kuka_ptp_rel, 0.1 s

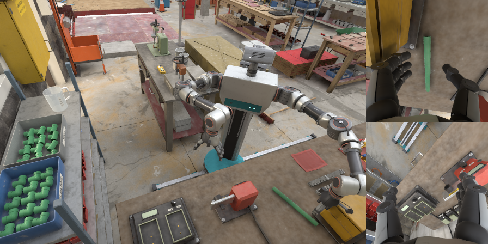R joints 104 20 -90 81 102 -97 -29, 660 -119 301, 0 0 -100, 0 100 0, 126, tips 0 -75 145, 23 74 147, 0 74 147, -23 74 147. L joints 99 47 -120 46 -69 78 -42, 669 507 133, -1 0 -100, 79 -61 -1, 67, tips 0 43 145, 23 -41 147, 0 -41 147, -23 -41 147. Torso joints 703. Base. Camera 1381 -39 1143, -71 -23 -67, -34 94 4

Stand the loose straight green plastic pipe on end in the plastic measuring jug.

R: PTP_REL {A1 -0.02, A2 -0.01, A3 -0.01, A4 -0.06, A5 -0.01, A6 0.00, A7 -0.05}
L: PTP_REL {A1 -1.54, A2 -0.51, A3 0.12, A4 -1.12, A5 0.30, A6 -1.03, A7 1.31}
L: GRIP(72.4)
